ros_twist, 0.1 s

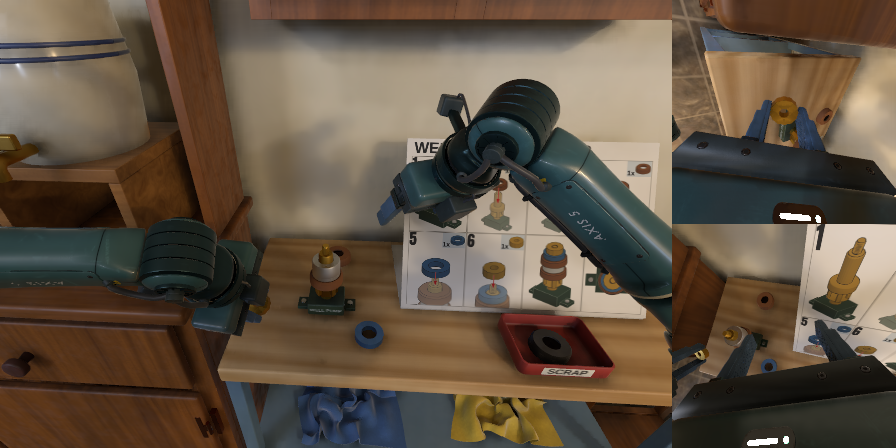R 535 -84 200, 59 24 -77, 39 -92 1, 82. L 459 148 72, 52 -10 -85, 84 -11 53, 35. Base. Camera 118 5 442, 84 5 -54, 6 -100 0

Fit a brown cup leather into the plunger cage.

right_twist: {linear: {x: 0.173, y: 0.162, z: 0.009}, angular: {x: -0.05, y: 0.07, z: 0.25}}
right_gripper: {position: 0.082}
left_twist: {linear: {x: 0.000, y: 0.000, z: 0.000}, angular: {x: 0.00, y: 0.00, z: 0.00}}
left_gripper: {position: 0.000}
cmd_vel: {linear: {x: 0.000, y: 0.000}, angular: {z: 0.00}}
